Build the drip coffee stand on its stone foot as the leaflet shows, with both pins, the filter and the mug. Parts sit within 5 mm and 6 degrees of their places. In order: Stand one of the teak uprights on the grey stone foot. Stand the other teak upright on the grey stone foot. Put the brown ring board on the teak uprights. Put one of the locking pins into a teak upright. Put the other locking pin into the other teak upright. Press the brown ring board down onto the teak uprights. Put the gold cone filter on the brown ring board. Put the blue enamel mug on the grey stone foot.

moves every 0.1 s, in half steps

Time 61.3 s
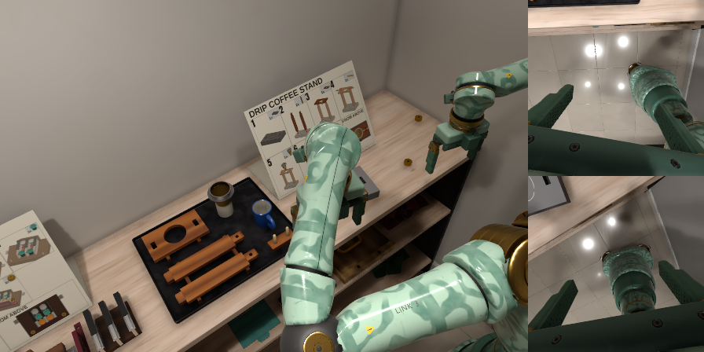C547 R600691429500600500595500532110e671626440 L515665366499600501595500532110e503640301

hold
B502501499
B507505497
L499500502 B513510494
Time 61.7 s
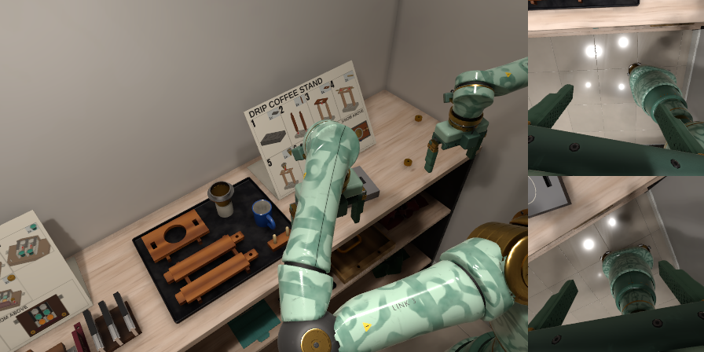C547 R599691431500600500595500532110e670626440 L514665368499600501595501531110e502640303

B518514491
B522517489
B525519488
R501498498 B525520488
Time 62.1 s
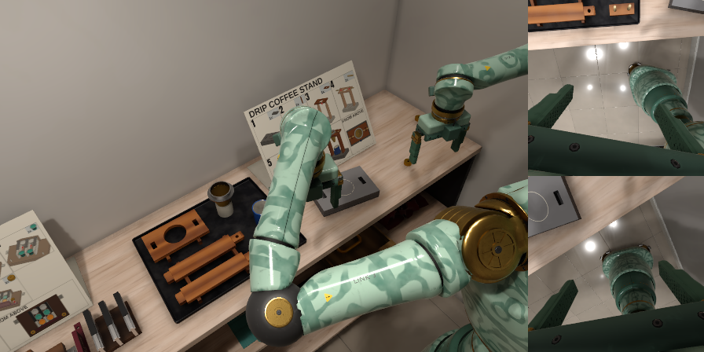C547 R592692438500600500596500529110e663626446 L505665378499600501596500529110e491640313

B524519489
B521516490
B516512492
B510508495
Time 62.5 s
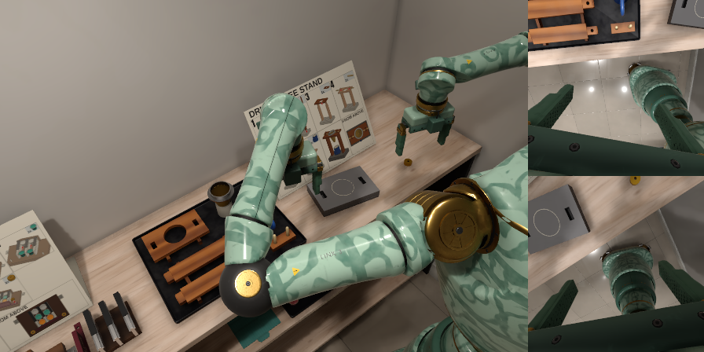C547 R585692447501600500597500526110e657626451 L496665390500600501597500525110e481640324

hold
hold
hold
hold
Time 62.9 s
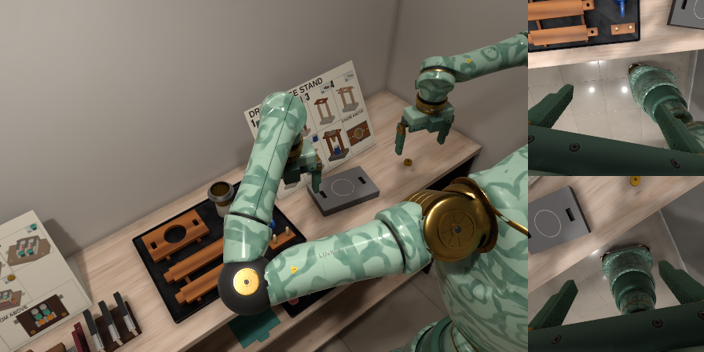C547 R585691447500600500597500526110e657626452 L496665390499600501597500525110e480640325

hold
R508490473 L486528482491514498500
R517478445502500501500 L473556459482528497488e510522475
R522472433 L465570447478536496500e513522464
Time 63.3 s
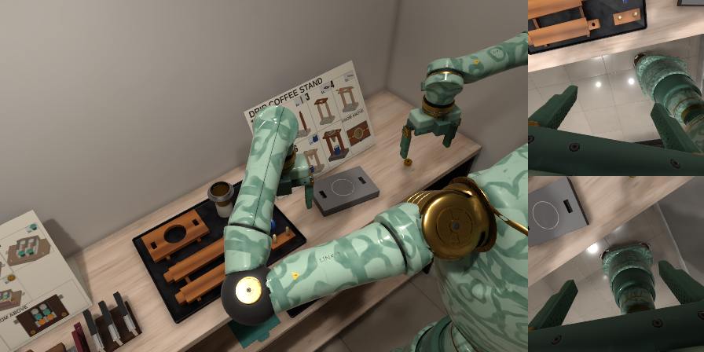C547 R587689441500600500597500525110e658625452 L493671386501600494599500515100e481643322

R522472429499500502500 L459576445477540497487e514520465
R524474427 L452580450477542500500e514524473
R525476428497500498500 L446580458478544503488e510522480
R522480436 L441580472476546504500
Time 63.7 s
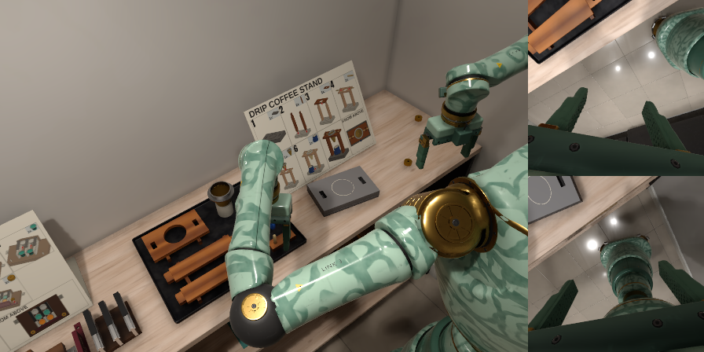C547 R593683424500600500597500525110e660622452 L481691374496597475598499479075e484648316

R518484448 L437580484477546507488
R512492469500500500500 L432580500476548512500
L431576514476550514494
L438562525478544516500e476460560
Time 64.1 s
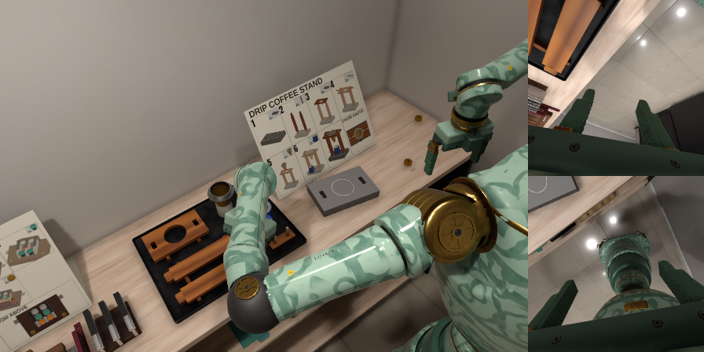C547 R595682419500600500597500525110e659620452 L467708374478589460585498447057e482651323

L444550527482538517500e469394585
L438544531485536519500e477364624
L433546547484540521500e497400654
L433550560484542521500e510464650
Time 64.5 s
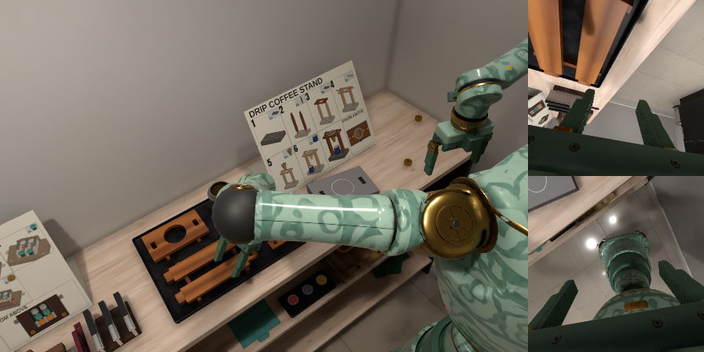C547 R595682418500600500597500525110e659620452 L455717381457579457570499428057e478627349

L443548554488534519500e516502619
L459538537493524515500e518508588
L478518518
L494502508
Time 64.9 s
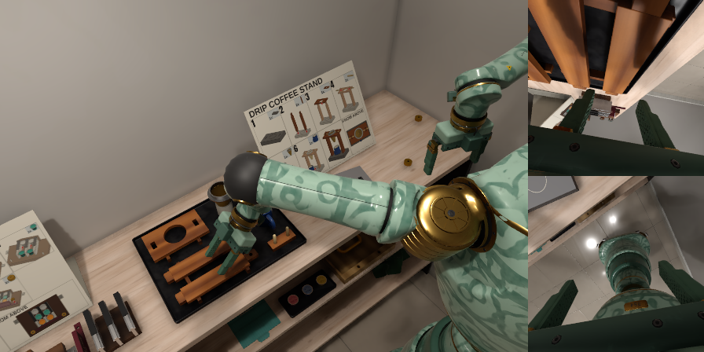C547 R595682419500600500597500525110e659621452 L445726389441571460555499417057e482628369

hold
hold
L485526486500502500500e511500534
L474538478e541484597
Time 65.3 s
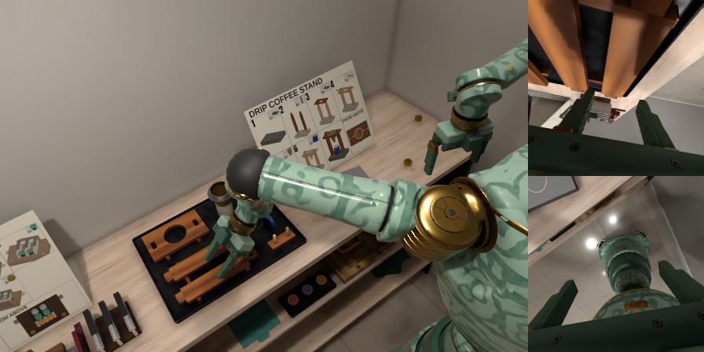C547 R595682419500600500597500525110e659620452 L444728388441571461555500416057e482628371

L479518488e543478589
L492496501502500501500e521490539
hold
hold
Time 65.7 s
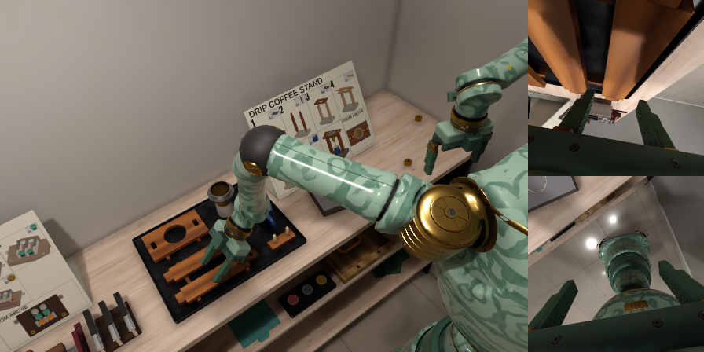C547 R595682419500600500597500525110e659620452 L442731387441571462554500416057e488625383

L507476491500500500460e489480471
L514454485500500500460e484462455
L516442479500500500464e490452457
L517442478
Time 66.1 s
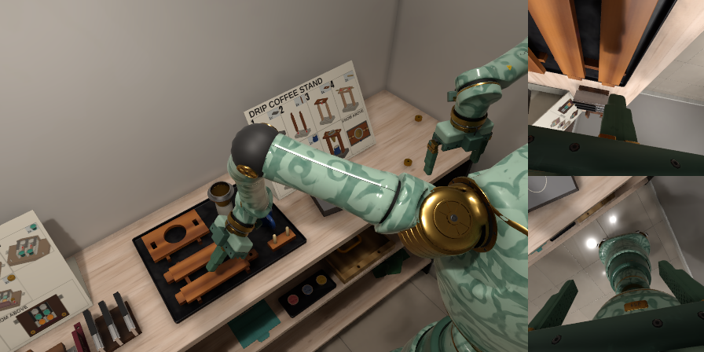C547 R595682419500600500597500525110e659620452 L444721384441571462554500416000e486618376

L515446481
L511454483
L506474489
hold
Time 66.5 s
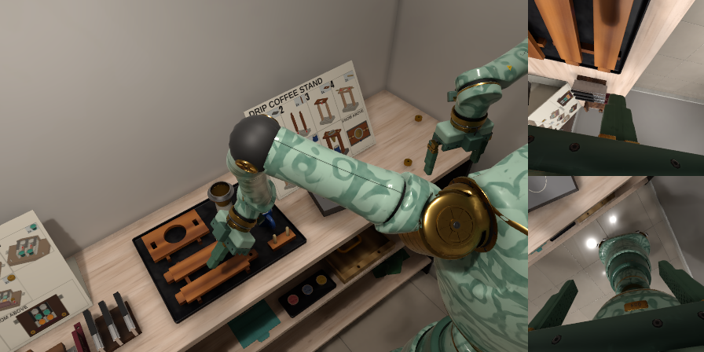C547 R595682419500600500597500525110e659620452 L446713381441571462554500416000e487610370

L500498500
hold
hold
L501498498
hold
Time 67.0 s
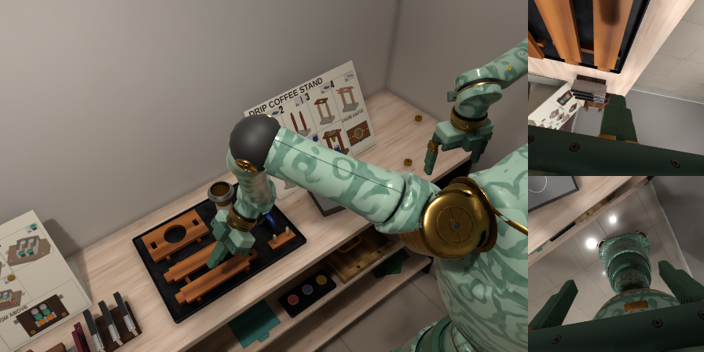C547 R595682419500600500597500525110e659620452 L446713381441571461554500416000e487610371

L497496498e494504488
L491494495502500501500e490504474
L485492491503498502500e485508461
L480488487e480514447
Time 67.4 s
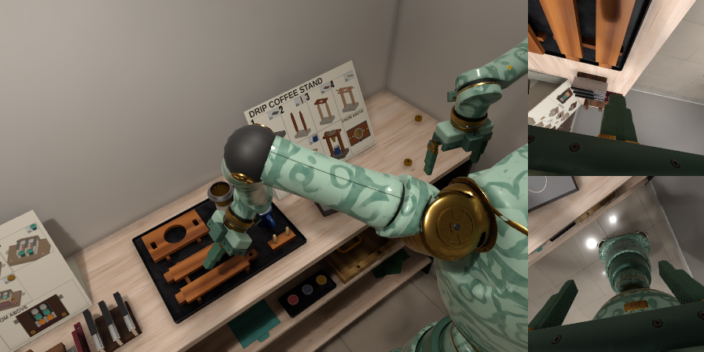C547 R595682419500600500597500525110e659620452 L444712379440570462555501417000e485611365

L477488484500500503500e477524434
L475490483501500506500e476536426
L475494483501498506500e479546420
L477496484502498504500e482560415
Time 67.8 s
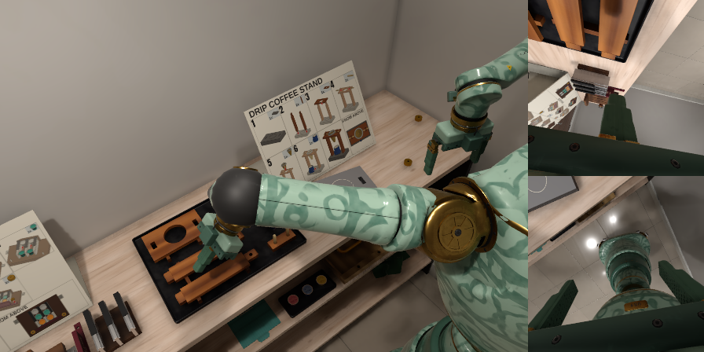C547 R595682419500600500597500525110e659620452 L438710376439569461556504417000e480618350

L481502485502498504500e487576419
L487508490e493590424
L495514496e502604436
L502518504500500503500e511614450
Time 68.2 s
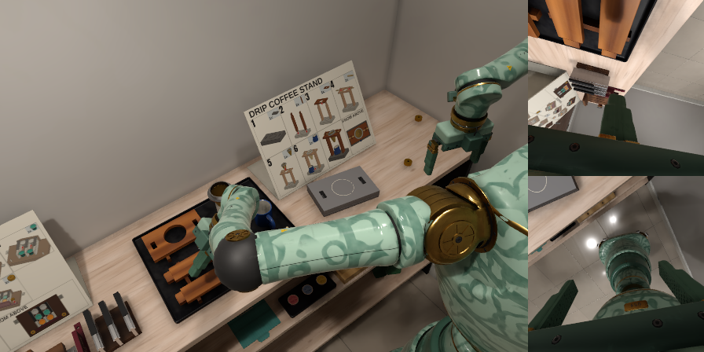C547 R595682419500600500597500525110e659620452 L436712373439569461557505418000e479637333

L507520513502500501500e519618466
L514520524e524618488
L521520532498502499500e530614503
L525518537e533604516
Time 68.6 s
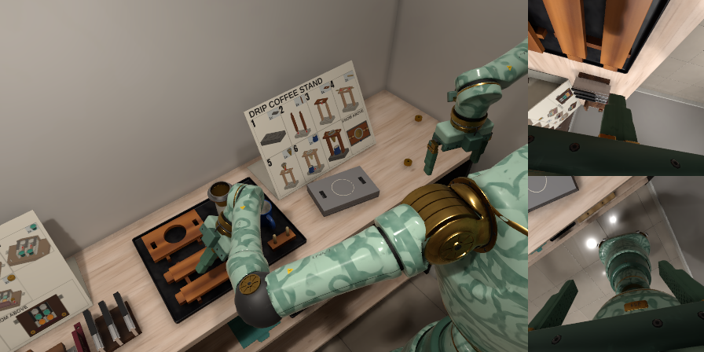C547 R595682419500600500597500525110e659620452 L439716378440570461557503418000e484662329

L528514539498504499500e536592525
L528510539498504499500e535578533
L526506538498504499500e531564535
L523504533500504497500e527548531
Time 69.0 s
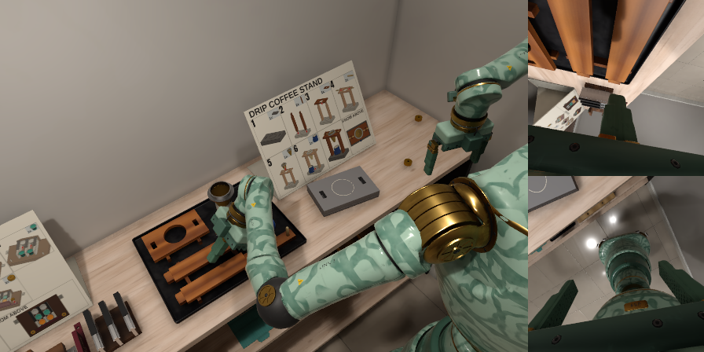C547 R595682419500600500597500525110e659620452 L445719387441570461555501417000e491679336

L516502525500504497500e522534524
L511500516498502499500
hold
hold
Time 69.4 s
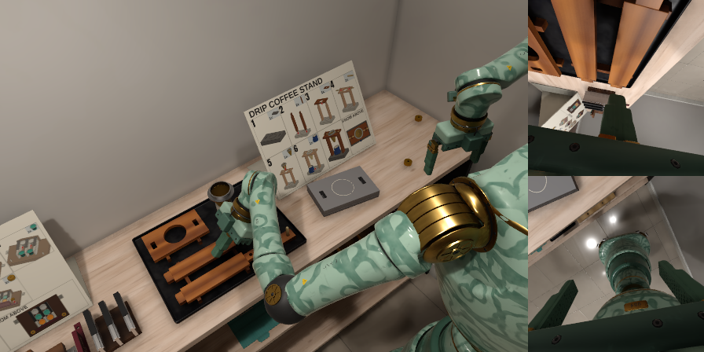C547 R595682419500600500597500525110e659620452 L446719390441571461554500416000e494684340

L500504497500500500540
L488526486500500500540
L477552474500498500540
L468566470502498501530
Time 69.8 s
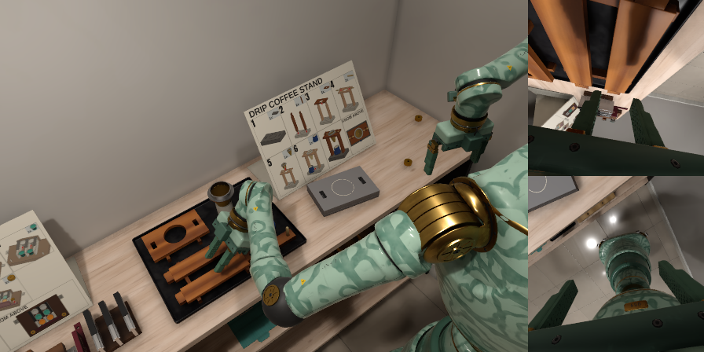C547 R595682419500600500597500525110e659620452 L443727386441571461555500417054e493682338

L466566469
L468554473
L470540477500500500500
L475532480
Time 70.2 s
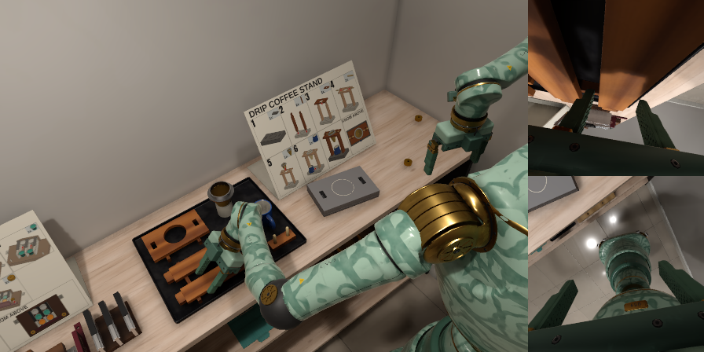C547 R595682419500600500597500525110e659620452 L436738380441570460556500417058e492681336

L478528486
L486516492
L495504496
hold
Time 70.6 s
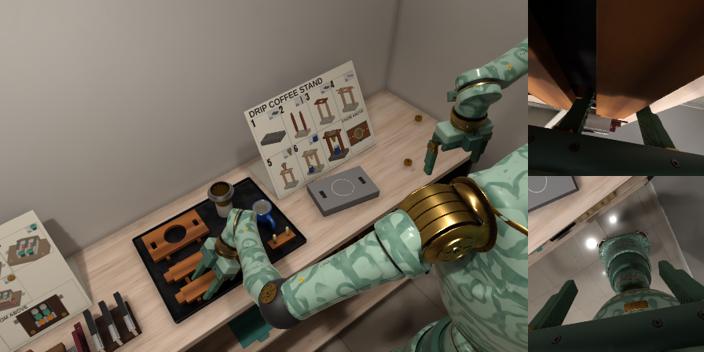C547 R595682419500600500597500525110e659620452 L433741379441570460556500417058e492681336

hold
hold
L500500500500500500460
L500500500500500500460
L501500498500500500460
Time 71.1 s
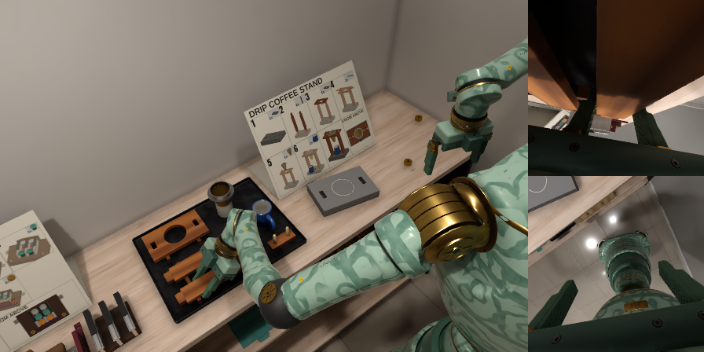C547 R595682419500600500597500525110e659620452 L433741379441570461556500417046e492681336

L501500498500500500490
L500500500500500500490
L500500500500500500490
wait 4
R494462501497500498500 L501472498
R492422501494500498500 L504442501501500498500
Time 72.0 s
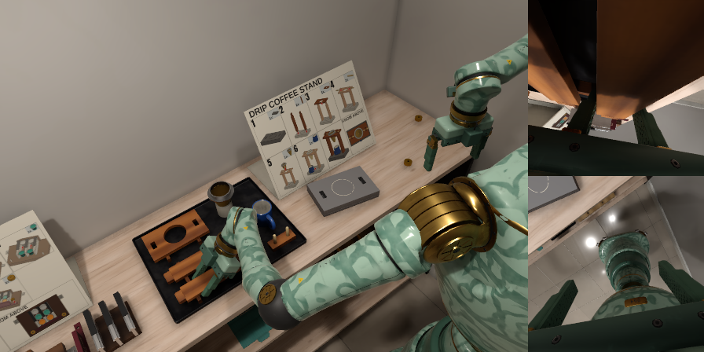C547 R594679419501600499597500525110e659619451 L433739379441570461555500417046e492680336

R490404497 L517428511505500494500
R490402497500498500500 L537430524508500486500
R495410496503498500500 L562442541513500477500
R502424497504502501500e502456481 L580456557516500469500
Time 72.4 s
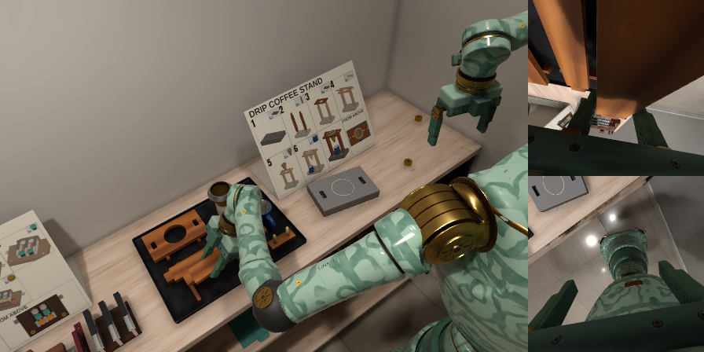C547 R592658419501600498597500526110e659606447 L441725384448579466555500416046e489676333

R504454498504502501500 L589468564517500468500
L594474568519502466500
L594480571519502466500
L594484571519502466500e490488533
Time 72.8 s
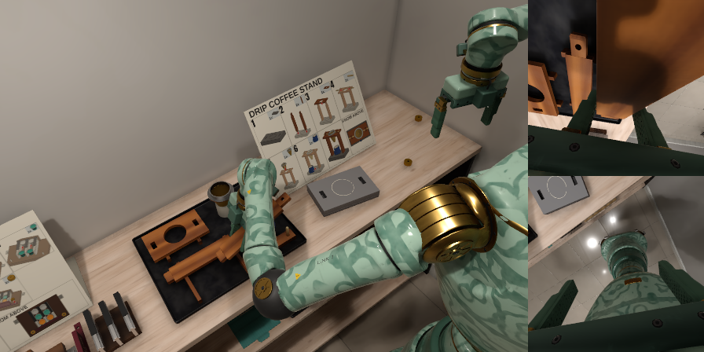C547 R592652419500600500597500525110e659603446 L463720401471594480553499415046e489677339

L594486571520504468500e493490535
L596486572519504469500e502504537
L597488570517504468500e510516543
L597490570517504468500e516522545
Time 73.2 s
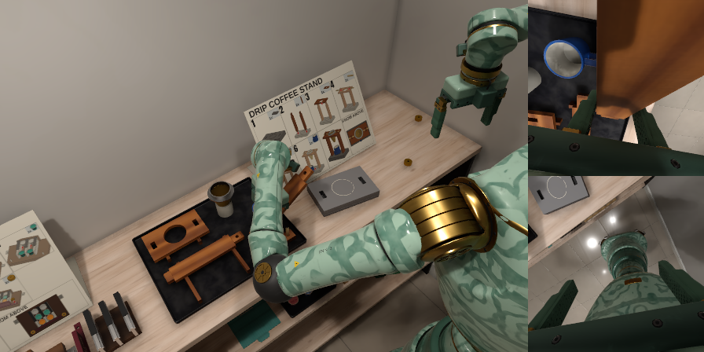C547 R592653419501600500597499525110e659603446 L484717416492600494550498414046e489677348

L596490572517506468500e522526547
L598490573517506468500e528530549
L598490573517504468500e532532550
L597488570516504469500e536534551
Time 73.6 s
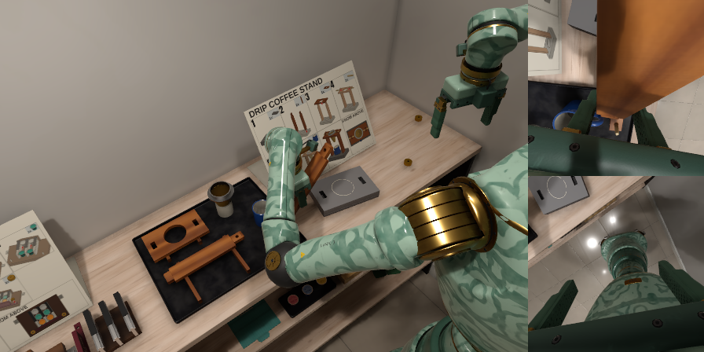C547 R592653419501600500597499525110e659603446 L504716432516599506547498412046e495683359

L597488570518506471500e544534552
L597490570518506471500e549534551
L597490568516506469500e555534550
L597490568516506469500e559532551
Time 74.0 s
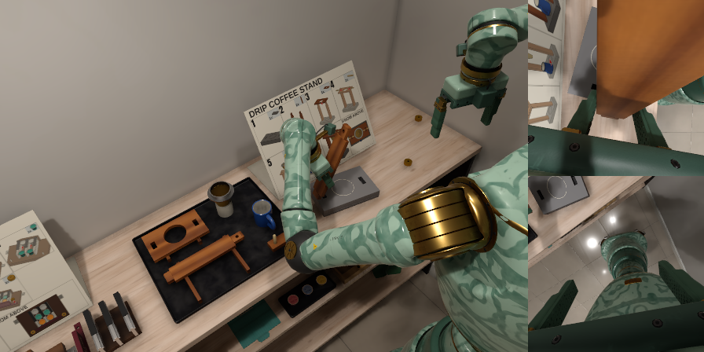C547 R592653419501600500597499525110e659603446 L525714447537591516542498409046e505690370

L597490568516504469500e563530549
L598492566516504469500e570528547
L598496566515506471500e574524545
L595504561515506471500e575520540
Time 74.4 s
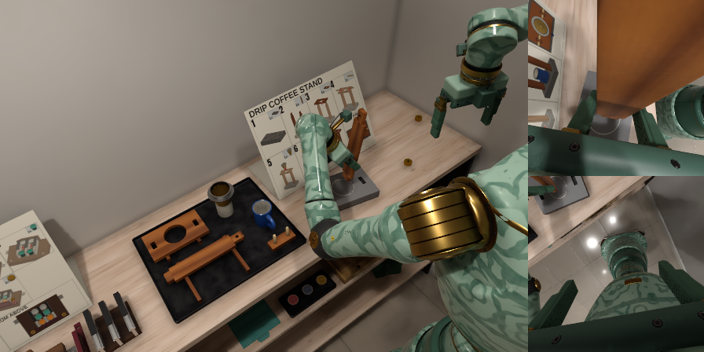C547 R592652419501600500597499525110e659603446 L546714462557579522537499407046e519696381

L576520549513504477500e569520526
L553530533509500485500
L528522516505500491500
L509508505
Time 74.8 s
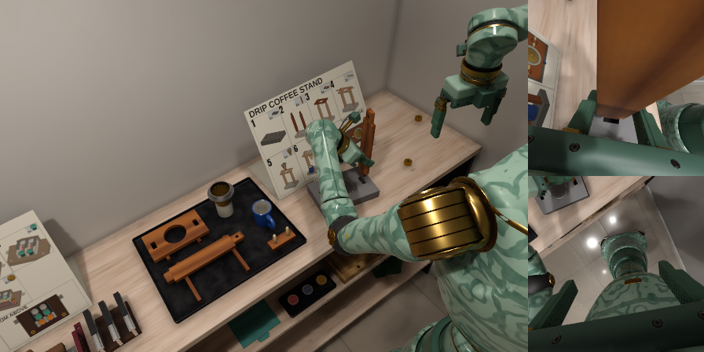C547 R592653419500600500597500525110e659603446 L556719468566571525536500407046e530699385

hold
hold
hold
L500502497
L499506494
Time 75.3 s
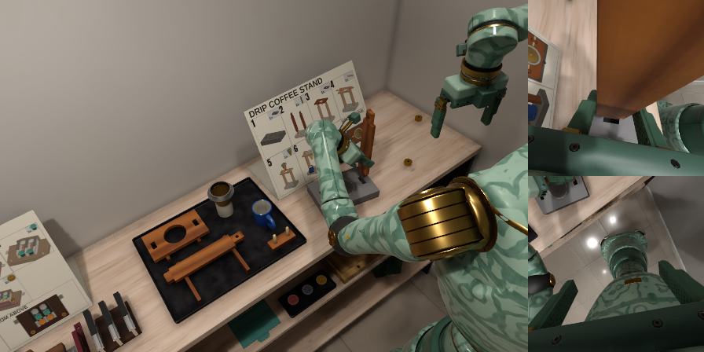C547 R592652419500600500597500525110e659603446 L556720468566571525536500407046e531699385

L498508493
L499508494
L499508494501498498500
L499508494
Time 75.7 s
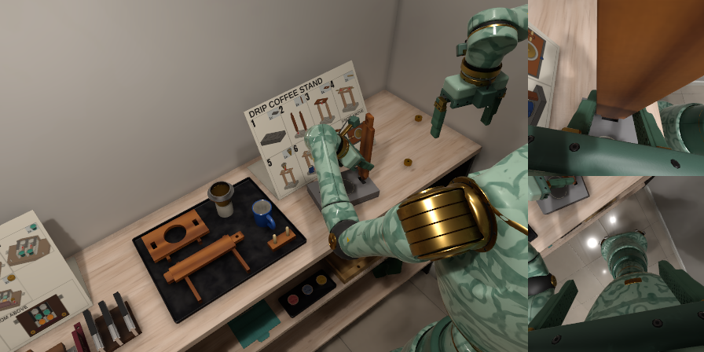C547 R592652419500600500597500525110e659603446 L555722467566571526537500407046e531700383

L499506494
L499506494
L498508496
L498510499
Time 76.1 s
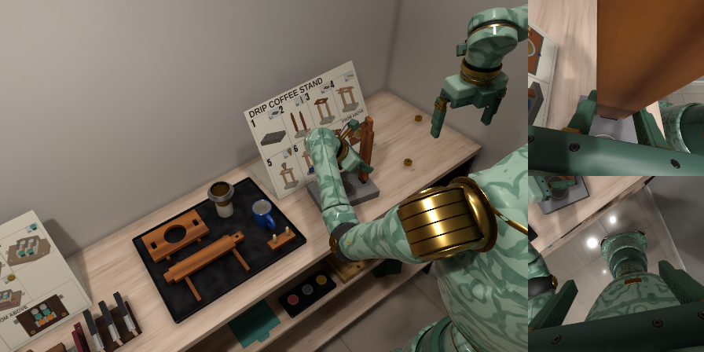C547 R592652419500600500597500525110e659603446 L555724466566570526537500407046e531701382

L500510500
L501510498
L501510498
L500510500
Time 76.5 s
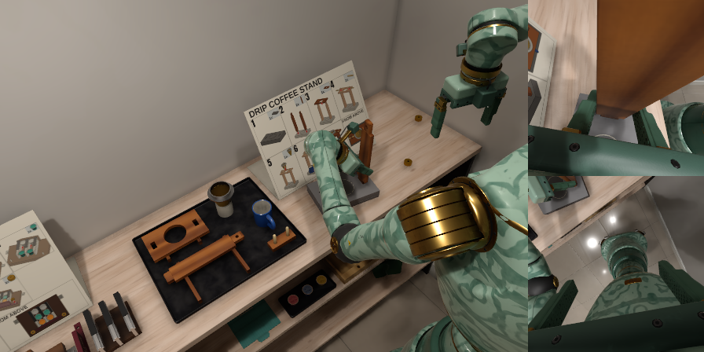C547 R592652419500600500597500525110e659603446 L555726466566570526537500407046e532701382

L500510500
L501510498
L501510498
L500508500
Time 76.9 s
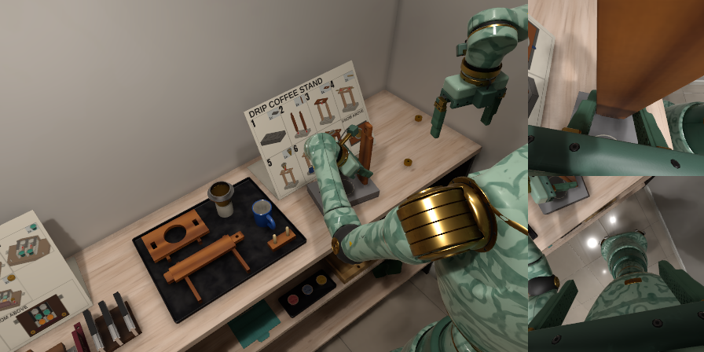C547 R592652419500600500597500525110e659603446 L555729466566570526537500407046e532702381

L500508500
L500510500
L500514500
L500500500
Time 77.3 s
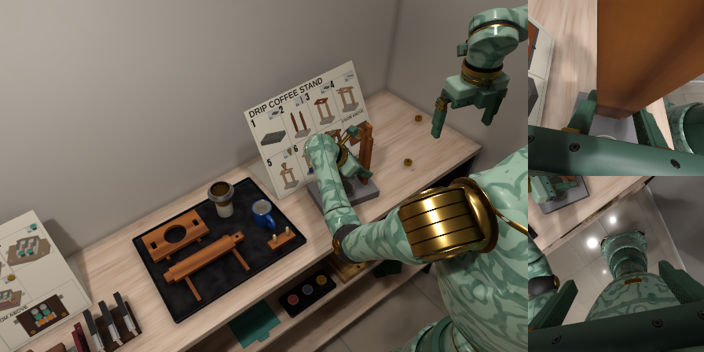C547 R593652418500600500597500525110e659603446 L555729466567570526537500407046e533702382

hold
hold
hold
hold
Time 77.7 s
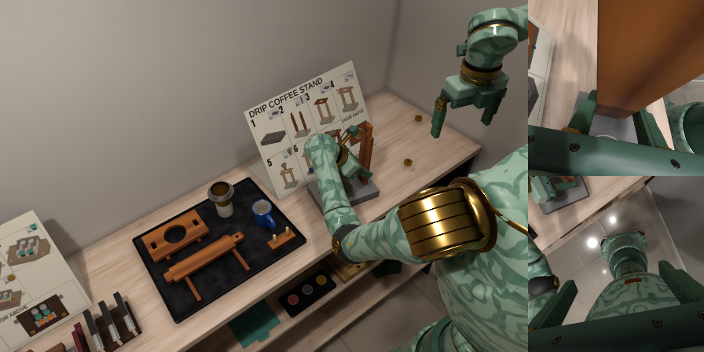C547 R592652419500600500597500525110e659603446 L555729466566570526537500407046e532702381

hold
L500500500500500500511
L500498497
hold
hold
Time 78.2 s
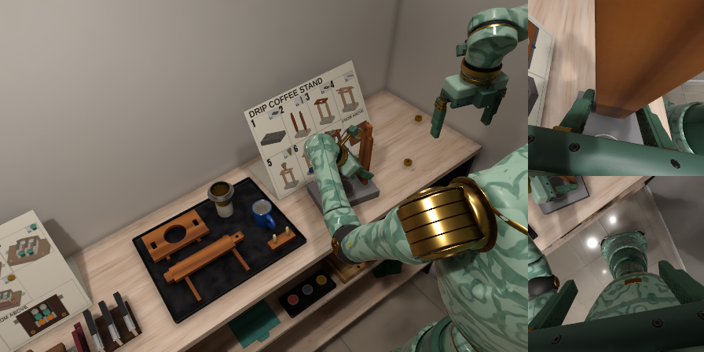C547 R592652419500600500597500525110e659603446 L555729466566570526537500407057e532702381

L500500500
hold
L494492498
L473470489
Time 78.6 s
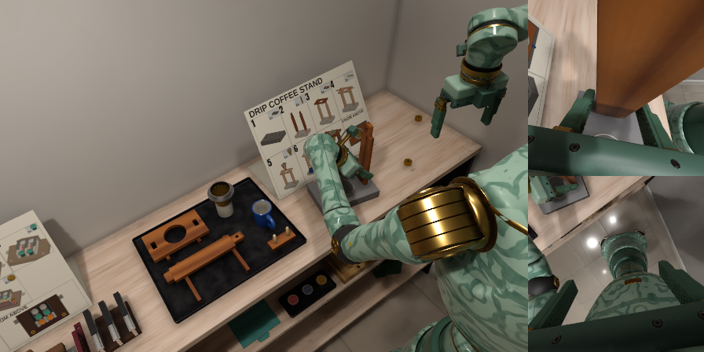C547 R592652419500600500597500525110e659603446 L555729466566570526537500407057e532702381

L447454477499500504500
L425462462495498514500
L410480450489496524500e436482471
L399496444484496533500e436478468
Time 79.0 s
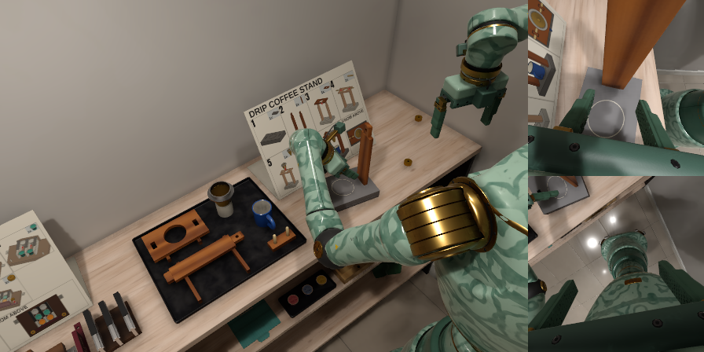C547 R592652419500600500597500525110e659603446 L539721458558578525539501408057e520699376

L395504443482494537500e435472467
L390508443481494541500e436468468
L387510443480494542500e442466470
L387510443477492543500e447466474
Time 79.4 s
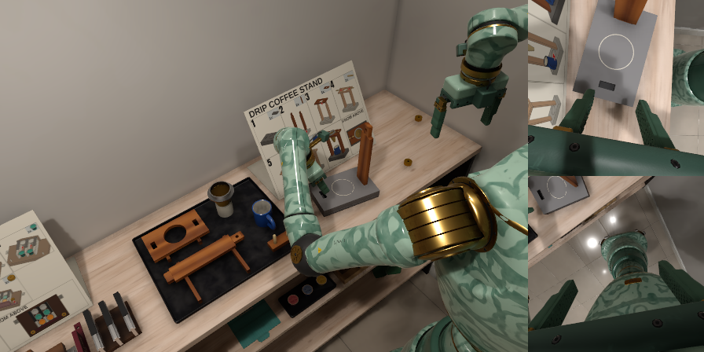C547 R592652419500600500597500525110e659603446 L516722446532594515543500410057e507692369

L386508444477492543500e454466477
L386508444476494544500e460466479
L385506443476492544500e466468481
L386504442476492544500e471474482
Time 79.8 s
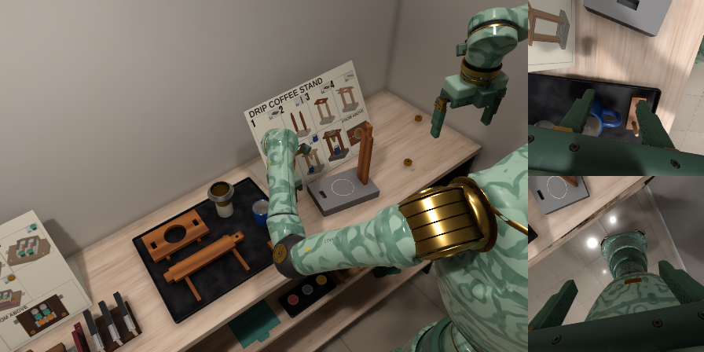C547 R592652419500600500597500525110e659603446 L491724434500600499549499413057e498685364

L387502443476494544500e477478484
L387498443474494546500e481480488
L387496443473494545500e486484489
L389496441474494543500e489486489
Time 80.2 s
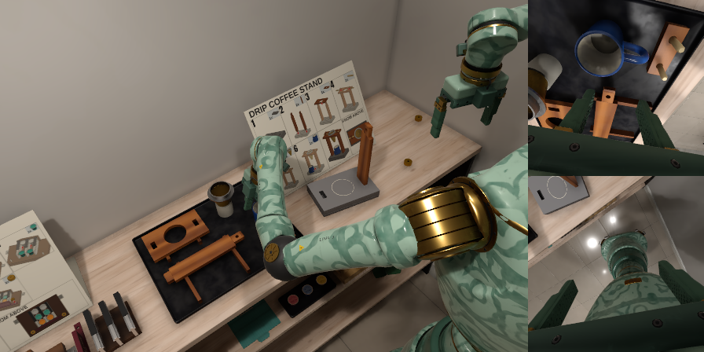C547 R592652419500600500597500525110e659603446 L467724421469593479553499415057e494681361

L390494440475496542500e488486486
L393496439478498538500
L400502440481498534500
L416512448486498525500
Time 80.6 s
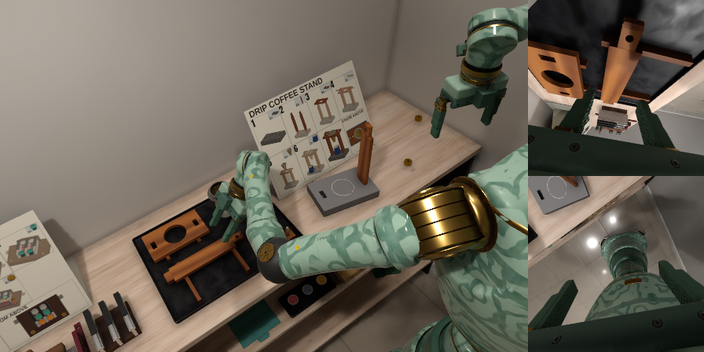C547 R592652419500600500597500525110e659603446 L446723409448578465556500417057e491678358

L438518459491500515500
L467512477
hold
hold
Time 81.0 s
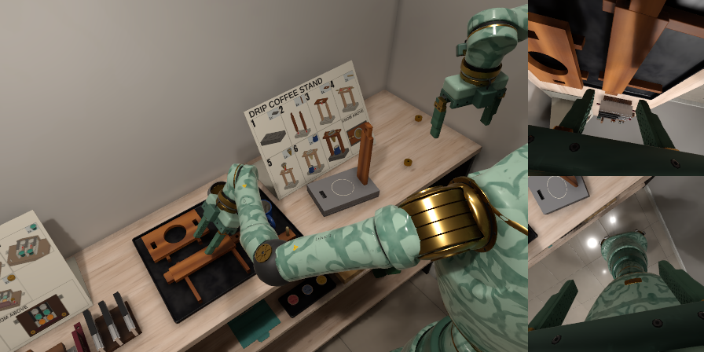C547 R592652419500600500597500525110e659603446 L435726402442571460556500417057e490676356

hold
L480526487
L458552475
L455556473
